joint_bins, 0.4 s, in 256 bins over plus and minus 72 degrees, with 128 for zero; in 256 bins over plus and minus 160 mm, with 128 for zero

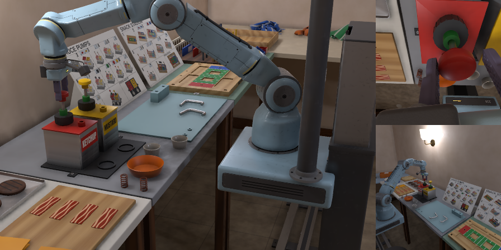R joints -26 48 -7 59 -20 87 -20, 656 256 213, 0 1 -100, 25 -97 -1, 49. Torso joints 513. Base. Camera -178 1432 688, 32 -87 -38, -94 -34 -1

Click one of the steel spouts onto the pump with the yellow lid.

126 121 128 136 128 127 129 175 128 128 128 128
